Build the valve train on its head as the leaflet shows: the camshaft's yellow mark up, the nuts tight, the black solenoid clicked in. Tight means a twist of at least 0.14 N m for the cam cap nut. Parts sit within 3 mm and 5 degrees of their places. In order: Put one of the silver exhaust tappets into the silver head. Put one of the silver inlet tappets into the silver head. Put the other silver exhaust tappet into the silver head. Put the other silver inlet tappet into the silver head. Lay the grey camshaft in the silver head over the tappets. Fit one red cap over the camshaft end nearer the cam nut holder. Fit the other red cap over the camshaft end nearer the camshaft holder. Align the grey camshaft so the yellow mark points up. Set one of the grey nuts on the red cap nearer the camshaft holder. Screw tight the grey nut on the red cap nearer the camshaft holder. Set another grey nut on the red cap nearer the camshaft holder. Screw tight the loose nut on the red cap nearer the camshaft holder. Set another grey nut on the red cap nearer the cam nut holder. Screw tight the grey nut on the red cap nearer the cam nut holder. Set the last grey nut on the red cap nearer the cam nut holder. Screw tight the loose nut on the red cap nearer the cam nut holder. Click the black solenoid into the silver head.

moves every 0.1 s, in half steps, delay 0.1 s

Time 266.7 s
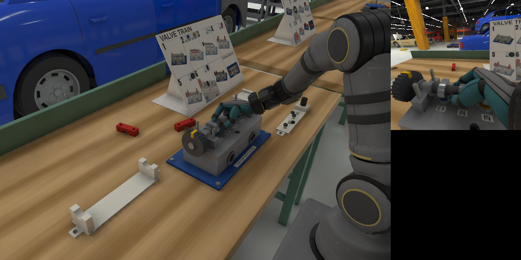C534 R520609418444566449430495571003t513529604i516547606m504543603e569531365

Rt507513496i500488495
hold
hold
R503494500
hold
R503494500498500501500
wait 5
R500498500500502500500t505509497i500492497
Rt502503499i500498499m500499500
Rt500499500i500501500m500501500
R502498499500500500500t500499500i500501500m500502500
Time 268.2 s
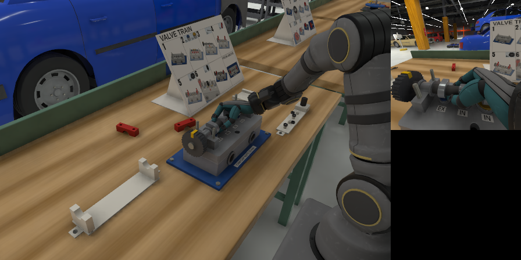C534 R520609418444566450430495571004t512528604i516548606m504543603e569531365

Rt501498500i500502500m500503500
R501500502t501498500i500502500m500503500
R501500502t501494500i500507499m500509500
Rt501489500i500514499m500517501
Rt501488500i501514499m500521501
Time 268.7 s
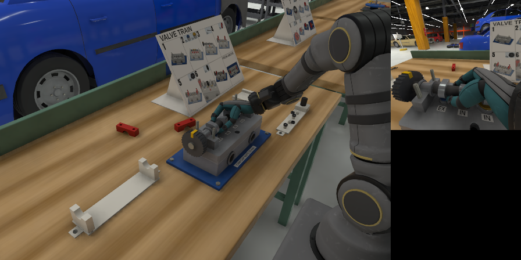C534 R520609418444566450430495571012t512525604i516552606m503547604e569531365

Rt500493500i501509500m500513501
Rt500497500m500505500
Rm500499500
hold
R500494500
R502482499
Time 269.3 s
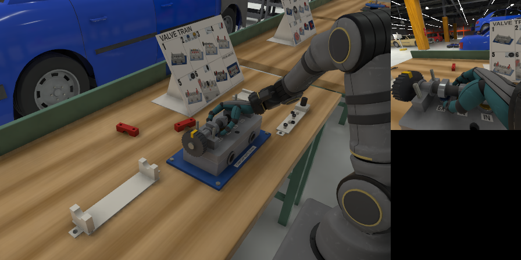C534 R520609418444566450430495571038t513514604i517565605m503564605e569531365

R501458502
R499434506
R494422516504502495500
R488424531509504489500
R480440554513506483500
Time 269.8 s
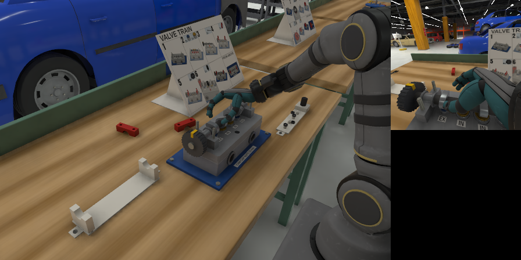C534 R520599419445567451430495571038t513514604i517565605m503564605e572529361

R471460570515506480500
R471478570513506481500
R474488560513504483500
R477496553511504485500
R476504556511504485500
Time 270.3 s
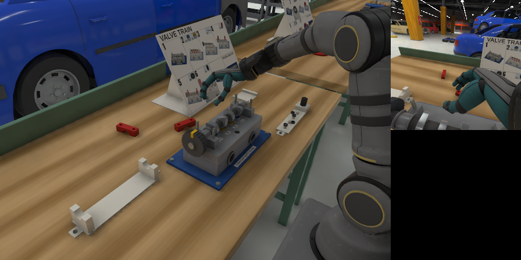C534 R515592432453578459432497573038t513514604i517565605m503564605e570530361

R471518570516506481500
R466536583520508476500
R462560591522508472500
R461578590524510468500
R464586580524510468500
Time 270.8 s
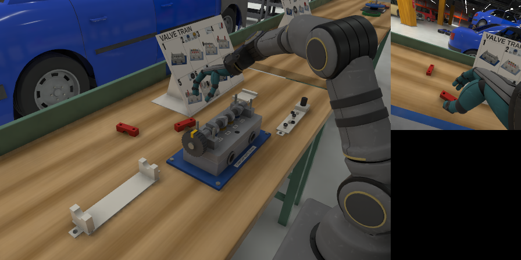C534 R509599447464589470435499576038t513514604i517565605m503564605e562536369

R469584567525508470500
R475580547520506476500
R480572531516506481500
R489558515511504487500
R493542505509504491500
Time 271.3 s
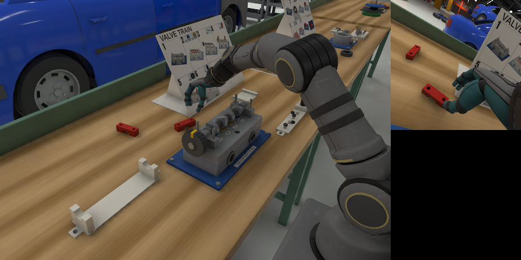C534 R504616459480597484438500579038t513514604i517565605m503564605e553546376

R498524501
hold
R498504501
hold
hold
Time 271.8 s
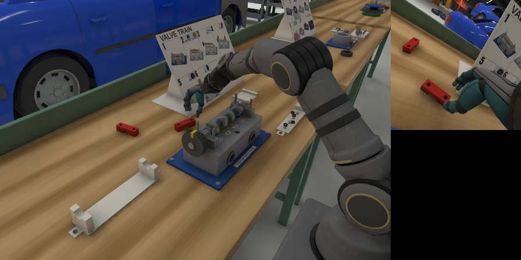C534 R503620459483598487439500580038t513514604i517565605m503564605e551547376

hold
R500506500499500498500
R497516500
R493532497499498498500
R490542497
R492542496e487516507
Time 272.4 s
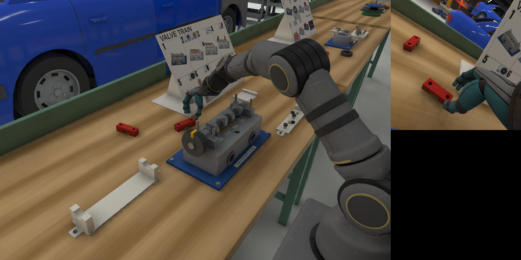C534 R502623459484598487439500579038t513514604i517565605m503564605e550548377

R496534498502500499500
R496520498
hold
hold
hold
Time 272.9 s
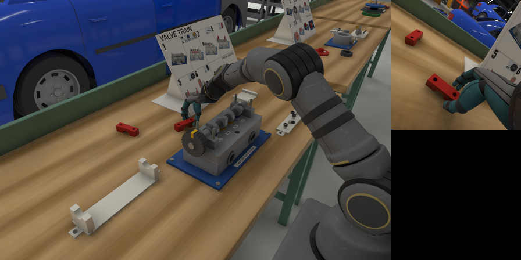C534 R501629459484598487439500579038t513514604i517565605m503564605e549550378

hold
Rt500505500i500495500m500495500
Rt500511500i500489500m500490500
Rt500512500i500488500m500489500
Rt500506500i500494500m500495500
Rt501505499i500497499
Rt501512496i500493497m500497498
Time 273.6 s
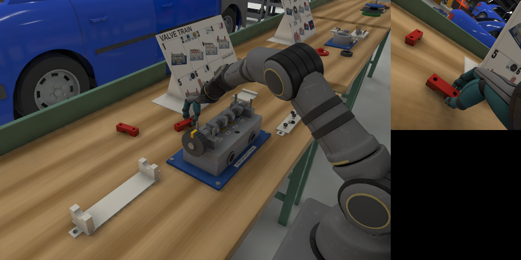C534 R501629459484598487439500579020t513523605i517555606m503555605e549550378

Rt502520493i500488496m500494498
hold
R500494500t502519494i499487496m500493498
R500484500
R503470500m501492497
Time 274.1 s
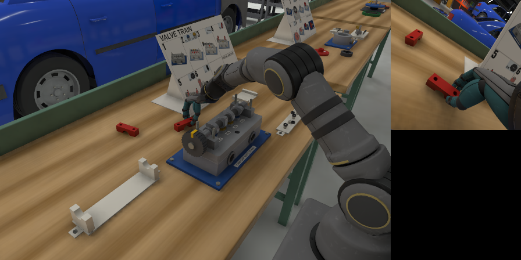C534 R501629459484598487439500579017t513525604i517554605m503555605e549550378

R504458499t502519493
R508452497500504500500
R511454495498512501500
R518450494500524503500
R527438490501536502500
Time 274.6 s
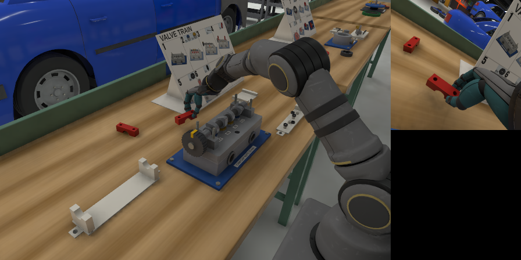C534 R503620458483598488442500581017t513525604i517554605m504555605e550547375

R535424487501544502500
R541416485501548502500
R543414484500550503500
R546414485501550502500
R544418483501552502500
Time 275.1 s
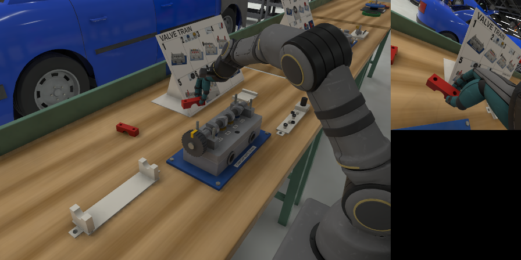C534 R510605456479598494470499595017t513525604i517554605m504555605e551538364

R547426483501552502500
R549434482501552502500e487490438
R553440482501550502500e485494442
R558446478500548500500
R567454477500546500500t500519493
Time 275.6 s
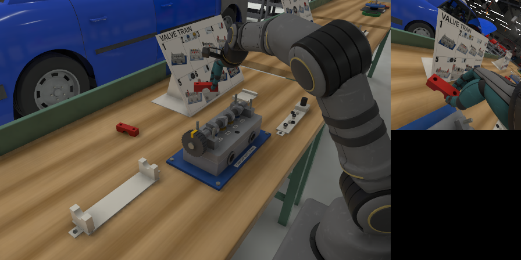C534 R520591453477597503505498600017t513525604i517554605m504555605e550534351

R565468478500540500500
R558480481500534500500
R552490483500530500500
R553496482500534500500
R556498479501534502500
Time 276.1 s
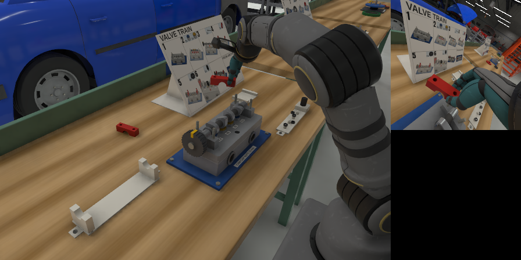C534 R532586449478597509531498595017t512525604i517554605m504555605e549534342

R556498479501534502500
R552500480500528500500
R546500485500524500500
R538508488500522500500
R530520491500524500500
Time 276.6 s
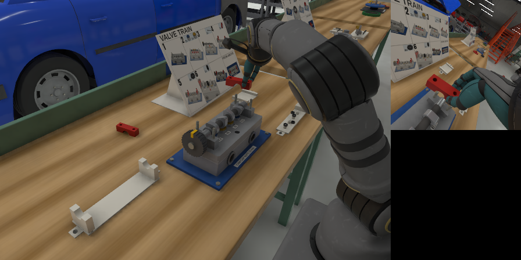C534 R543586445479597515550498587017t512525604i517554605m504555605e545536336

R520530493498524501500
R510532497500522500500
R504526499500516500500
hold
R500508500500504500500
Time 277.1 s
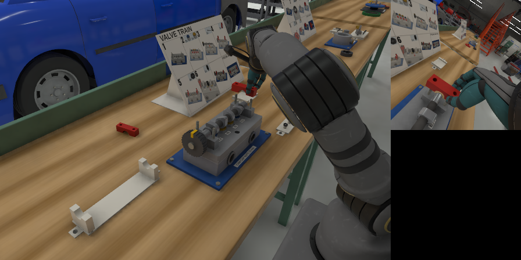C534 R546591444481597517562498578017t512525604i517554605m504555605e540540335

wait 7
R500500503
hold
hold
hold
R501500502
R503502500500500503500
R504506499500498503500t502519493i501487496m499493497
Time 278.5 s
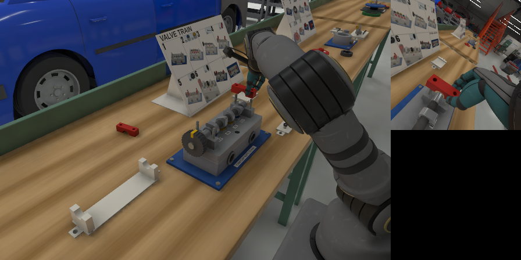C534 R546592444481597518563498578017t512525604i517554605m504555605e540540335

R504510499501498504500
R503512500
R503512500
R501514502
R501514502
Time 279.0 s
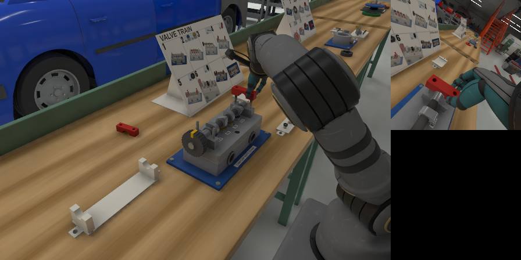C534 R546594444479596518562499578017t512525604i519554605m503555605e541539335

R501514502
R501512502
R501512502
R501514502
R501514502
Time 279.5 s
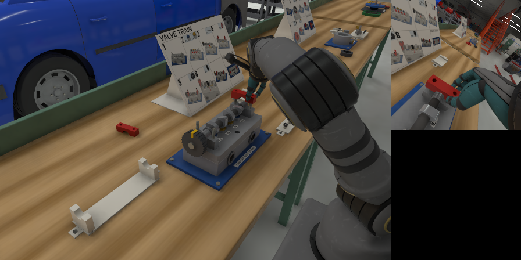C534 R547597444479596518562499578017t512525604i519554605m503555604e540540336

R501514502
R500514503
R500514503
R500512503
R501512502
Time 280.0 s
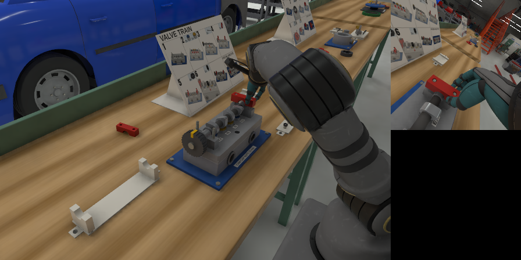C534 R547600444479596518562499578017t512525604i519553605m503554604e540540336

R501514502
R501514502t503520493i498489496m501493498
R501512502
R501508502
hold
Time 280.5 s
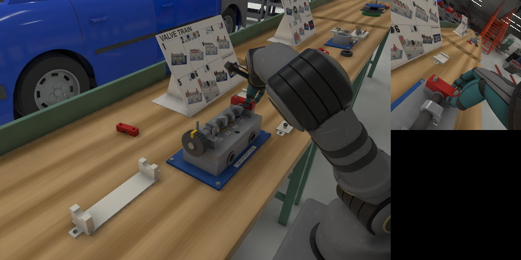C534 R547602444479596518562499578017t512525604i517553605m503554605e539540337

hold
R500500503
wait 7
Rt503519493
Rt501509498i500495499m500497499
Rt500499500i500501500m500501500
hold
Rt500499500i500502500m500502500
Rt500499500i500502500m500502500
Rt500497500i500503500m500503500
Rt500491500i500508500m500508500
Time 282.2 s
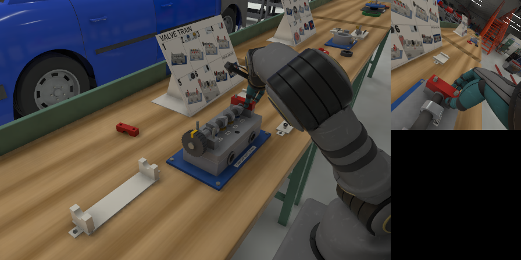C534 R547602444479596518562499578022t512522604i517556605m503557605e539540337

hold
Rt501495500
Ri500503500
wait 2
R500496500
R500488500
